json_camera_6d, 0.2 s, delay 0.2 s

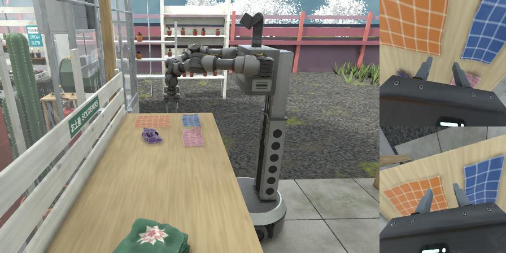R -136 -189 2094, -1 93 36, 100 0 2, 51. L -124 -108 1885, -1 93 36, 100 0 2, 50. Base. Camera 1486, 0 -93 -36
{"right": {"position": [-0.136, -0.189, 2.094], "rotation": [-0.020, -0.357, 0.934, 1.000, -0.001, 0.021], "gripper": 0.051}, "left": {"position": [-0.124, -0.108, 1.885], "rotation": [-0.023, -0.357, 0.934, 1.000, -0.002, 0.024], "gripper": 0.050}, "base": [0.000, 0.000, 0.000]}

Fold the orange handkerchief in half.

{"right": {"position": [-0.139, -0.187, 2.095], "rotation": [-0.020, -0.357, 0.934, 1.000, -0.006, 0.019], "gripper": 0.051}, "left": {"position": [-0.127, -0.107, 1.886], "rotation": [-0.023, -0.357, 0.934, 1.000, -0.006, 0.023], "gripper": 0.050}, "base": [0.096, -0.002, -0.032]}
